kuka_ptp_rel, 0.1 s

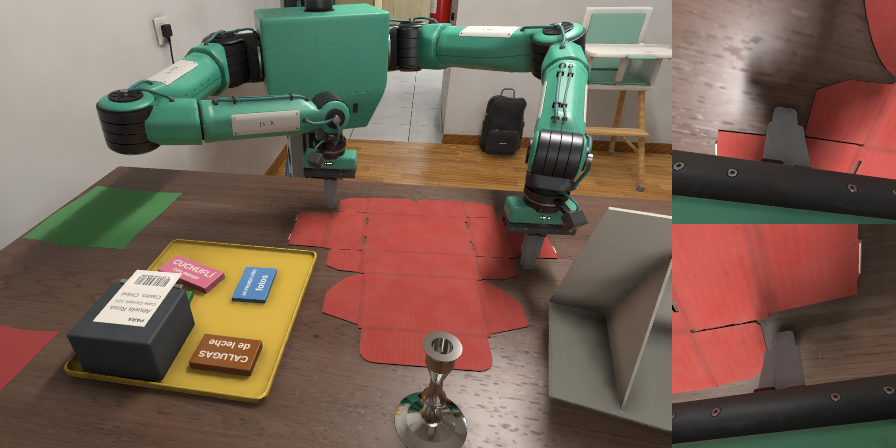R joints 87 30 -94 124 84 -87 115, 418 -62 12, 0 -1 -100, -35 -94 1, 0. L joints 97 31 -111 70 102 -76 16, 727 236 12, 1 0 -100, -35 -94 0, 0. Torso joints 457. Base. Camera 1264 -241 504, -82 18 -54, 23 97 -2

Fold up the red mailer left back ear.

R: PTP_REL {A1 0.06, A2 -0.17, A3 0.14, A4 -0.62, A5 0.19, A6 -0.06, A7 -0.46}
L: PTP_REL {A1 0.12, A2 0.21, A3 0.02, A4 0.83, A5 -0.15, A6 0.03, A7 0.62}
